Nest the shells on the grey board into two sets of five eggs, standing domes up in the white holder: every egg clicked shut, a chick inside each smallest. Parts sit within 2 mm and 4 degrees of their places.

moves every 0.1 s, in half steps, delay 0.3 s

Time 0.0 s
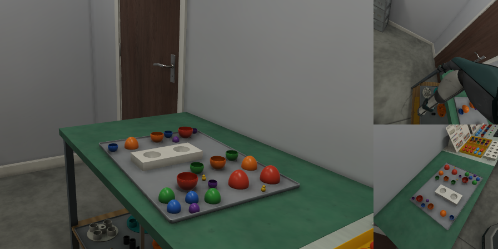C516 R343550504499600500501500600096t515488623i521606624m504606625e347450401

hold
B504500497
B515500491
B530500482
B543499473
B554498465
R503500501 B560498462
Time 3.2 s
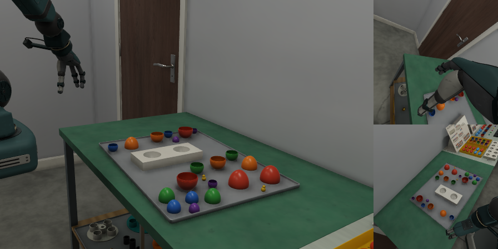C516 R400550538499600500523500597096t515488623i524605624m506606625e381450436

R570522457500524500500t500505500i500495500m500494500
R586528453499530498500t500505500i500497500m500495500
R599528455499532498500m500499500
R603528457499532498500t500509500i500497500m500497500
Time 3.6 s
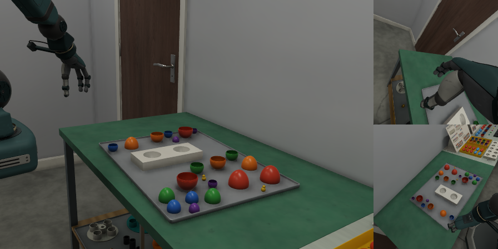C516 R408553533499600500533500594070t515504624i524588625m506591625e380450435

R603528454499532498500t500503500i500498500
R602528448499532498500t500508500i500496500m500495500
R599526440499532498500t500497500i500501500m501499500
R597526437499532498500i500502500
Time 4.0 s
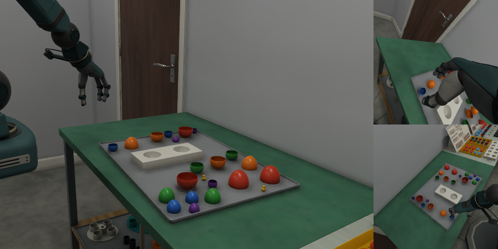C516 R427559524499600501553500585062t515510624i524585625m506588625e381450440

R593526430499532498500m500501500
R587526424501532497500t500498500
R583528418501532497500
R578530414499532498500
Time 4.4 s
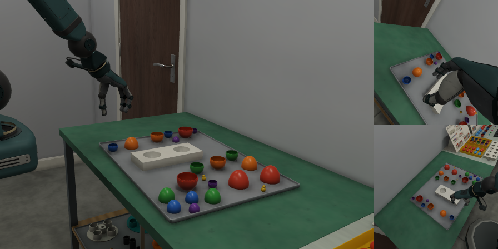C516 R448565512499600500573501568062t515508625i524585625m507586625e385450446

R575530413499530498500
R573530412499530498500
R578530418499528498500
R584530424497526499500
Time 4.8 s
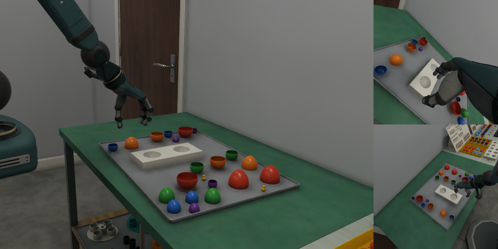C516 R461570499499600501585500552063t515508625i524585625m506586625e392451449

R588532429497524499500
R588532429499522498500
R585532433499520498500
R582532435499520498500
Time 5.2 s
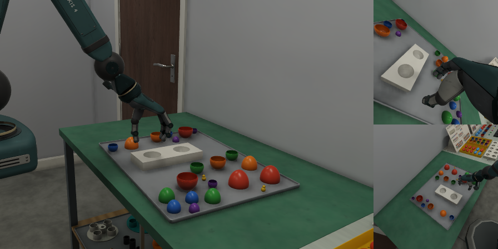C516 R479577483499600500594501533063t515508625i524585625m506586625e405453452

R569530445499516498500
R554524454499512498500
R538516467499508498500
R524510478
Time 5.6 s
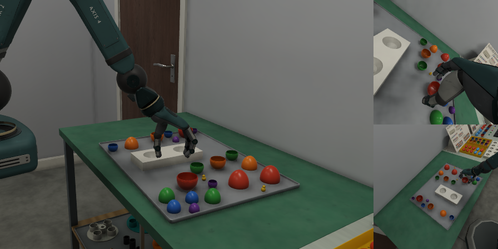C516 R494583472499600500598501521063t515508625i524585625m506586625e419458451

R511506488499502498500
hold
hold
hold
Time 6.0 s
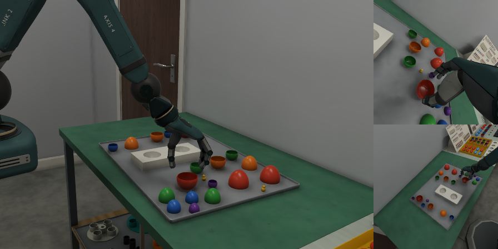C516 R501586467500600500599500516063t515508625i524585625m506586625e424461450

R500506500
R500514500
R498524501
R496530500
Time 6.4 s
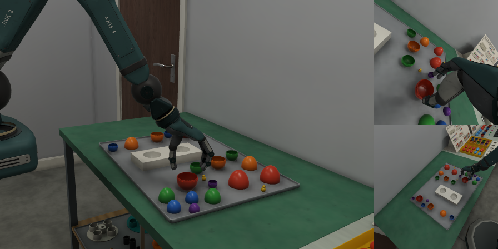C516 R501587466500600500599500516063t515508625i524585625m506586625e425461450

R496530500
R498524501
R501516502
R500508500
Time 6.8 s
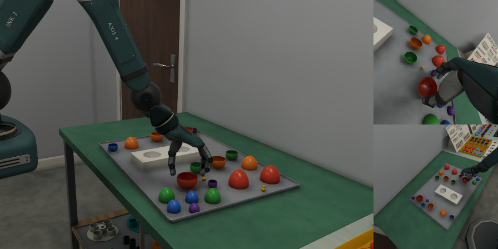C516 R501592466500600500599500516063t515508625i524585625m506586625e429464451

hold
hold
hold
Rt500505500i500495500m500495500
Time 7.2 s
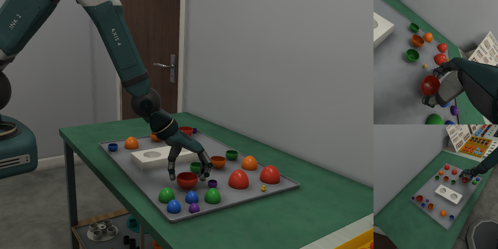C516 R501594466500600500599500516063t515508625i524585625m506586625e430465451

hold
Ri500495500m500495500
Rt500504500i500495500m500495500
Rt500499500i500501500m500495500
Rt500502500i500499500m500499500
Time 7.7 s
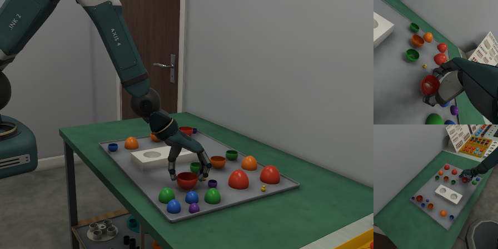C516 R501594466500600500599500516055t515511625i524581625m506581625e430465451

Rt500507500i500498500m500499500
Rt500512499i500495500m500497499
R500498500
R500494500t501511499i499494500m500494499
R496488500t501511499i499493499m500493499
R487484499
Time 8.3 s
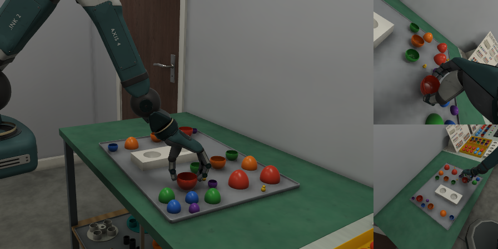C516 R501594466500600500599500516052t515513624i524580626m506580625e430465451

R482486497
R483494496
R489500497
hold
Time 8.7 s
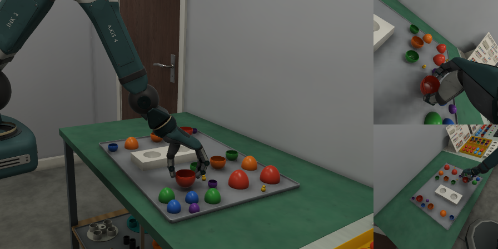C516 R498592466500600500599500516050t515513625i523578625m506578625e427463451

hold
hold
R502508499
R503514501
R503514501
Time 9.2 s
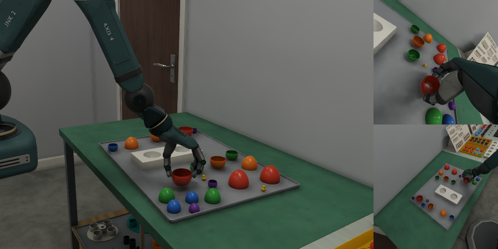C516 R497592466500600500599500516050t515513625i523578625m506578625e426462451

R500510500
hold
hold
hold
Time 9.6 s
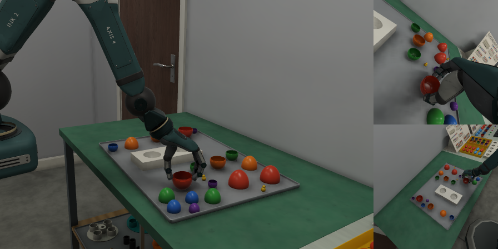C516 R497594466500600500599500516050t515513625i523578625m506578625e429464451

Rt500506500i500498500m500498500
Rt500501500i500499500m500499500
Rt500498500i500502500m500502500
Rt500496500i500504500m500504500
Rt500494500i500507500m500508500
hold
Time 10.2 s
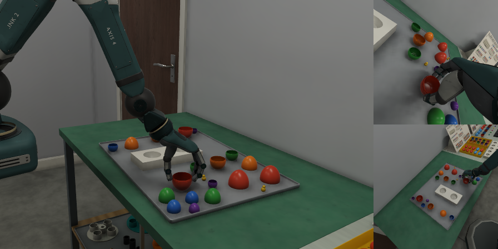C516 R497594466500600500599500516051t515512625i524579625m506578626e429464451

Rt500498500m500504500
hold
R500494500t500501500
R500482500
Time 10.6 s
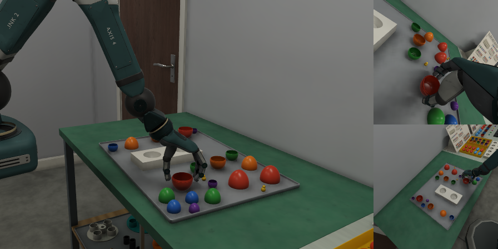C516 R497594466500600500599500516064t515507625i524585625m506586626e429464451

R500476500
R500478500
R500484500
R500492500
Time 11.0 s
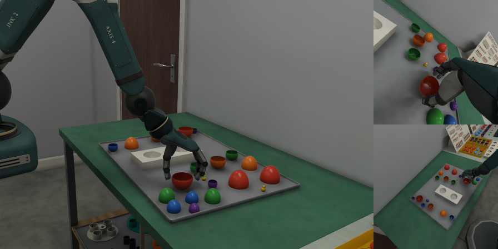C516 R497592466500600500599500516064t515507625i524586625m506586626e426462451

hold
hold
hold
Rt500498500i499503501m500495498
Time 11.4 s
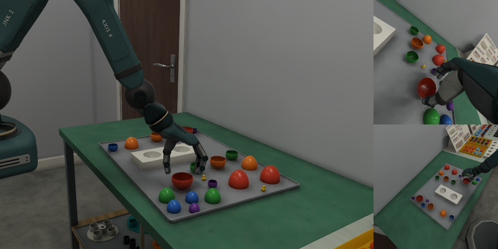C516 R497589466500600500599500516064t515507625i524586625m506586626e425461450

Rt500492500i497510501m499481489
Rt500485500i494514500m499462470
Rt500483498i494513498m500464456
Rt500488498i495510497m501479462
hold
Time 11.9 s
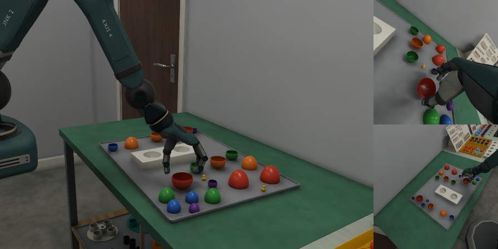C516 R497589466500600500599500516066t515496625i519599626m505556606e425461450

Rm501499492
hold
Rt500503501i499494502m500500499
R506498506t500512501i499481497
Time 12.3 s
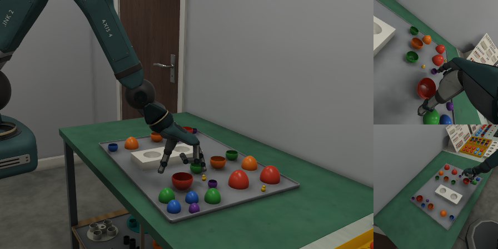C516 R497589466500600500599500516072t515488623i516606623m506543575e425461450

R515494512500498500500t500511501
R526494524500496500500t500512500i500487492
R537496533500494500500t500509496i501488485
R551498544500492500500t500511489i501489487
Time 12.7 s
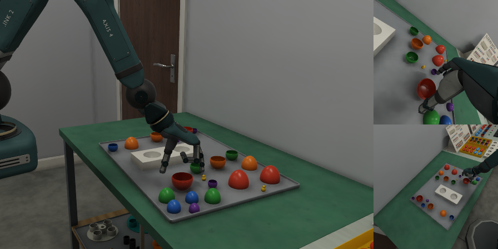C516 R499589467500600500599500516053t515497625i515588622m506543575e425461451

R560500550500492500500t501512483i502490491
R552506545500492500500t501510486i502491498
R537514533t501511492i501488500
R519518519t501510497i500495500
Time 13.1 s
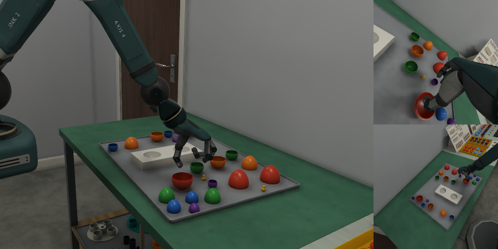C516 R508588475500600500598500522033t516512615i516575608m506544575e430465454

R507518507t501512499i500495500
R501512502
Rt500506500
Rt499496499
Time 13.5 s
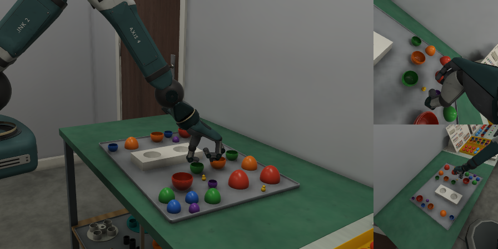C516 R514592480499600500597500524015t517524607i517566608m506544575e435469456

Rt500498499i501496499m500500498
Rt501501500i500499500m500500499
R500504500m500500501
R500512500m500500501
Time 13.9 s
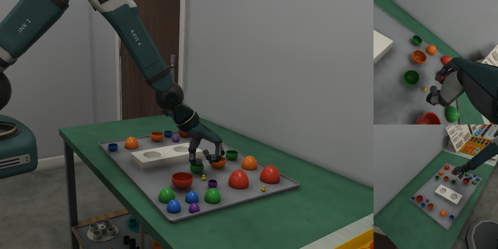C516 R514592480500600500597500524012t517526606i518563608m506543574e435469456

R500522500t500501499i500498499
R500530500t500502500i500501500
R500532500t500501500i500501500
R500530500i500501500
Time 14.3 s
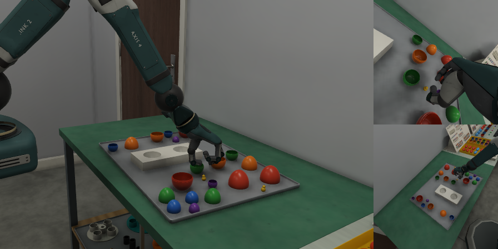C516 R514595480500600500597500524008t518530606i518562608m506543574e437470457

R500522500
R499514498
R500506500
R500502500
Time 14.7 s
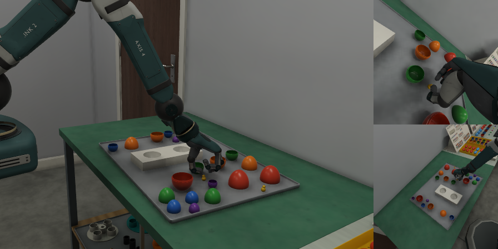C516 R514601480500600500597500524007t518531606i518563608m506543574e440474458

hold
hold
Rt500505500i500495500
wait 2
Ri501495500
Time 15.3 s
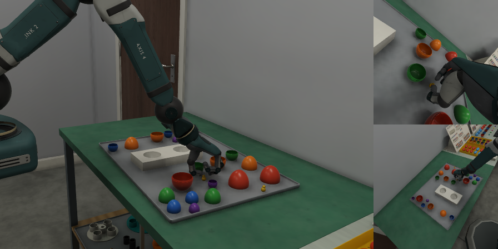C516 R514601480500600500597500524006t518532606i518562608m506543574e441474458

Rt500501500i501495500
Rt500496500i501495500
Rt500496500i500495500
Rt500500499i500499499
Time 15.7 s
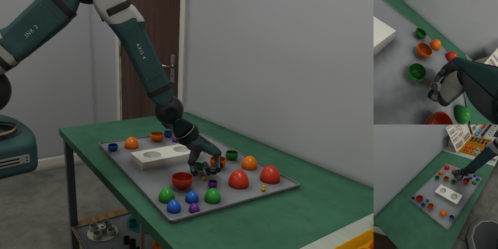C516 R514601480500600500597500524000t518536606i519557608m506543574e441474458

Rt500504499i500499499m500500497
Rt500504500i500498500m500501500
Rt500500499i500499500m500500501
Rt500501499i500497498m500500499
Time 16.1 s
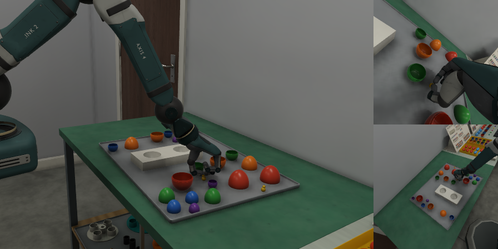C516 R514601480500600500597500524000t518534606i519553607m506543574e441474458

Ri501497498m500500497
Rt501503499i501496498m500500497
Rm500500497
Rt500503499m500500497
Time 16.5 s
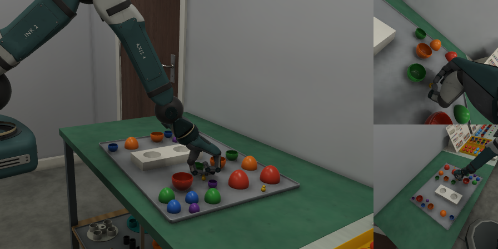C516 R514601480500600500597500524000t518534606i519553608m506544573e441474458

Rm500500497
R500498500
R500492500
R501480497
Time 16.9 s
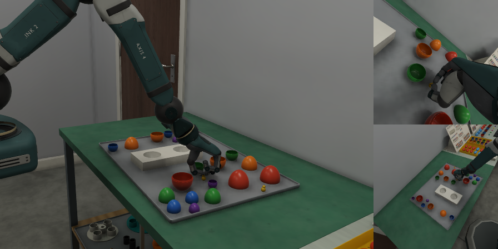C516 R514601480500600500597500524000t518535606i519553608m506544569e441474458

R502466496
R508460483500502500500
R517464463500508500500m500501499
R523478453500510500500
